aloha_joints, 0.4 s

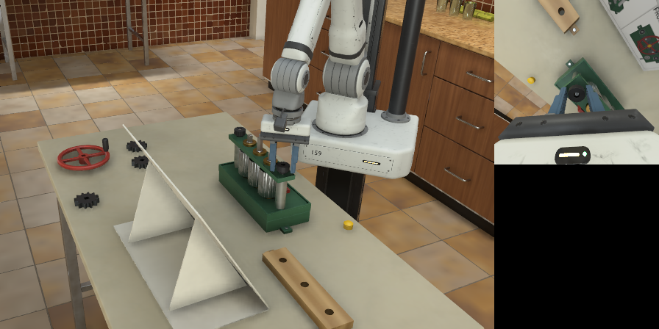R joints 10 15 127 0 38 160, 453 -71 164, 0 0 -100, 17 -99 0, 37. Torso joints 510. Base. Camera 1589 195 776, -84 -26 -47, -32 95 4
[0.177, 0.268, 2.212, -0.004, 0.665, 2.796, 0.33, 0.510, 0.000, 0.000, 0.000]

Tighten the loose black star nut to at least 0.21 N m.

[0.178, 0.264, 2.212, -0.003, 0.670, 2.764, 0.42, 0.510, 0.000, 0.000, 0.000]
